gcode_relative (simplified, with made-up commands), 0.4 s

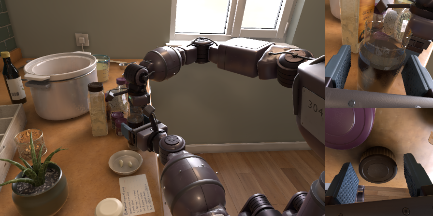R 680 -327 27, -1 1 -100, 28 -96 -1, 68. L 684 -176 84, 57 -82 -4, -82 -57 0, 76. Camera 673 437 484, -10 -87 -48, -99 10 4

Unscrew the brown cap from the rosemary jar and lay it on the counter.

T1 G91 G1 X-28.2 Y4.0 Z58.0 A-1.3 B-7.3 C0.1 S72.1
T2 G91 G1 X-43.1 Y51.4 Z7.6 A0.3 B0.5 C0.0 S80.2
